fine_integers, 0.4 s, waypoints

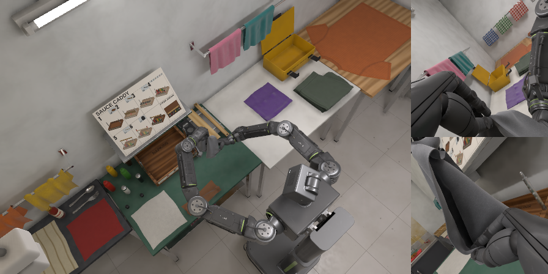R 601 69 218, -41 90 -14, 91 41 1, 0, tips 9 35 104, 14 40 105, 2 40 106, -10 38 103, -23 40 91. L 639 70 391, 12 -46 -88, -23 85 -47, 0, tips 12 -25 104, 18 -36 103, 3 -36 105, -11 -38 103, -23 -40 92. Base. Camera -64 469 1821, 43 -23 -87, -63 -77 -10
60121,6862,21794,-9628,-15105,-8451,0,938,3451,10427,1444,4015,10461,244,3955,10624,-1042,3836,10256,-2350,4020,9123,63857,6983,39099,-3974,29610,-7443,0,1222,-2514,10402,1758,-3648,10348,343,-3632,10451,-1078,-3846,10258,-2320,-3994,9167,0,0,0

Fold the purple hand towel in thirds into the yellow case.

60111,6876,21753,-9628,-15115,-8445,0,1441,5105,9777,1624,3087,10097,371,3396,10325,-1040,3865,10251,-2332,4066,9170,63866,6994,39155,-3975,29613,-7437,0,1431,-3959,9992,1645,-3038,10082,402,-3420,10270,-1074,-3924,10251,-2266,-4014,9154,-4,-15,0
